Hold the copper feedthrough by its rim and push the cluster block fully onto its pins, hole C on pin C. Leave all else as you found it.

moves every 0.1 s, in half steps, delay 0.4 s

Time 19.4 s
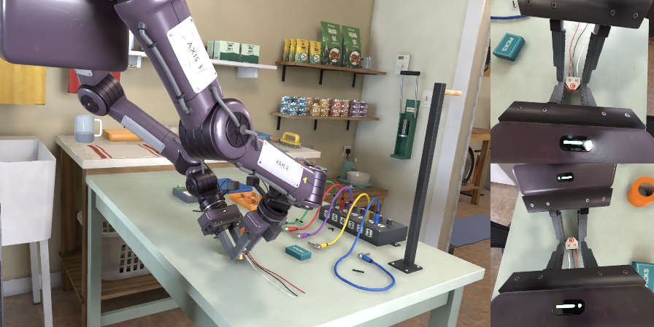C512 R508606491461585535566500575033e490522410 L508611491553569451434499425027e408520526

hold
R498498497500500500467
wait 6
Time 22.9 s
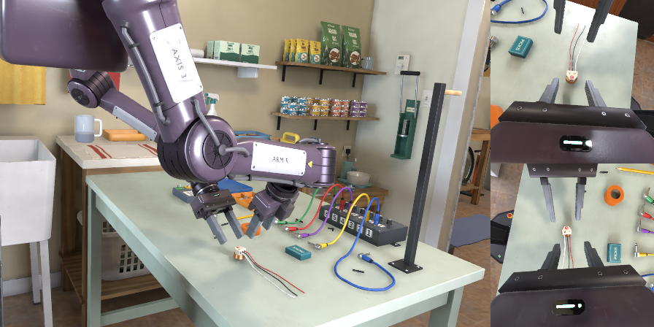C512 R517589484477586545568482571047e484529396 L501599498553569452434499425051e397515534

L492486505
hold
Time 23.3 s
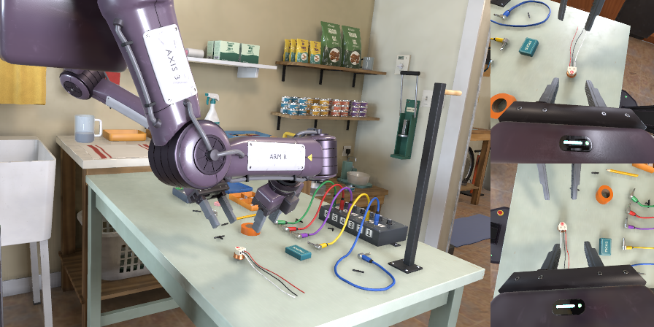C512 R520585483481586547569477569047e483529393 L496593502553569452434499425051e392511537

hold
L498500497
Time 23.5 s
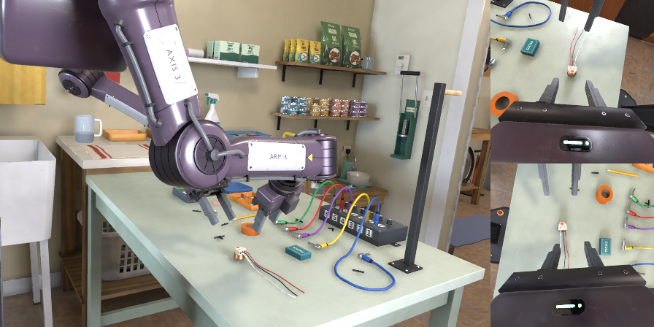C512 R520586483481586547569477569047e483529393 L496592502553569451433499425051e391511537

hold
hold
L498498497
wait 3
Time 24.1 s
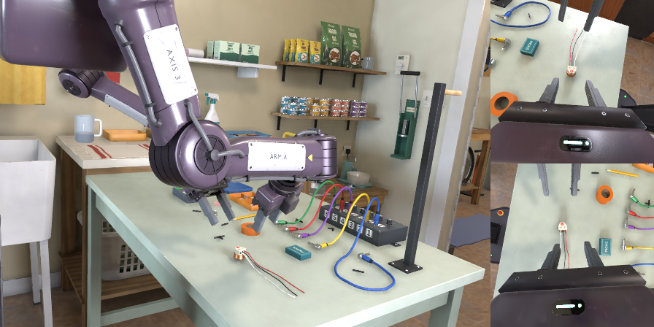C512 R519586483481586547569477569047e483529393 L496592502553569451433499425051e391511537

hold
hold
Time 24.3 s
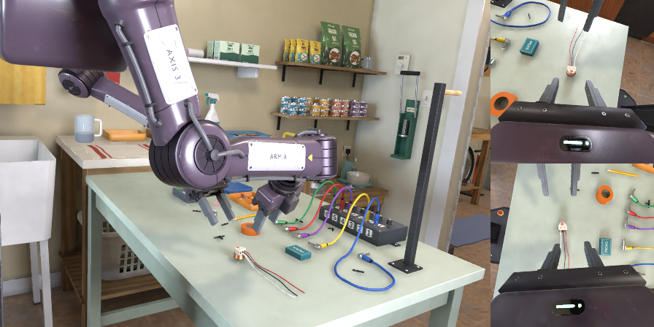C512 R519586483481586547569477569047e483529393 L496592502553569451433499425051e391511537

hold
hold
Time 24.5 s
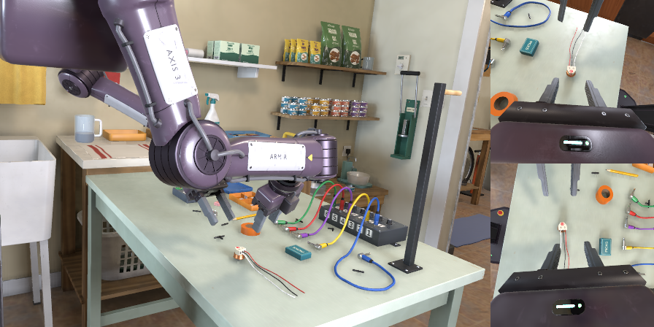C512 R519586483481586547569477569047e483529393 L496592502553569451433499425051e391511537

hold
hold
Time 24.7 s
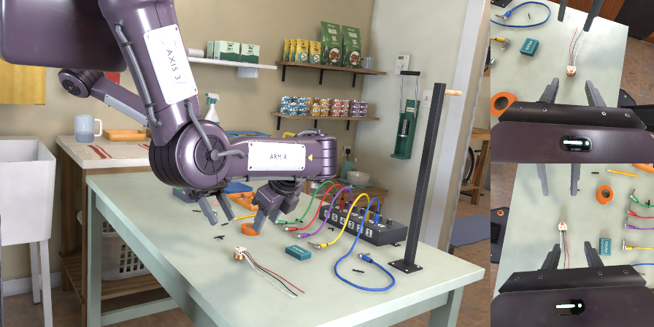C512 R519586483481586547569477569047e483529393 L496592502553569451433499425051e391511537

hold
hold
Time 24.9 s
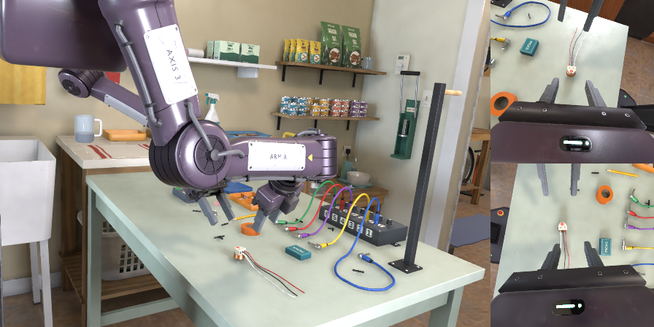C512 R519586483481586547569477569047e483529393 L496592502553569451433499425051e391511537

done
